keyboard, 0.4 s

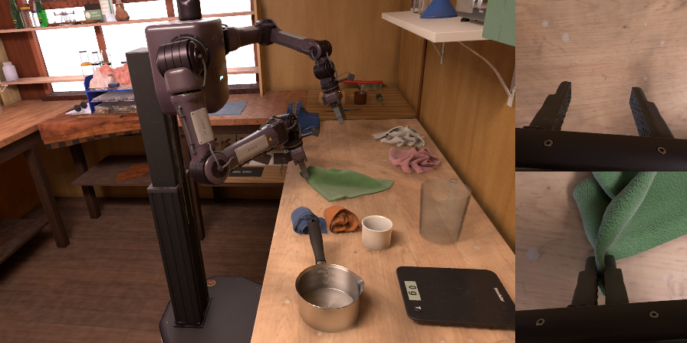R 132 603 1265, 30 95 2, 5 0 -100, 7. L 307 472 1493, 33 94 -10, -28 0 -96, 61. Base. Camera 1514, -3 42 91, 100 7 0

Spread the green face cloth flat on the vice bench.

R> a29 f2 w7 x1
